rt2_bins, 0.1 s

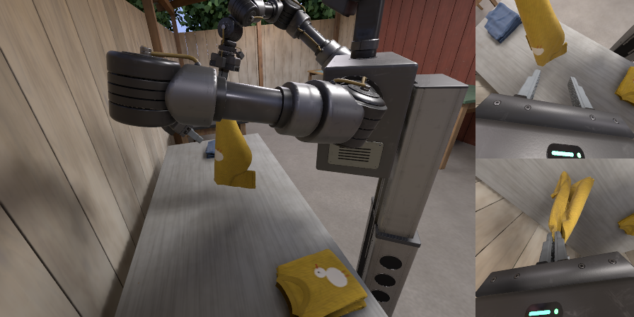R 543 -71 535, 24 16 -96, -97 6 -23, 3. L 539 161 420, -12 -66 -75, -85 46 -26, 55. Base. Camera 81 746 680, 41 -79 -45, -91 -41 -9

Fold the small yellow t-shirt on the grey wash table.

0 129 129 130 122 128 129 254 126 128 121 123 132 136 127 128 128 128
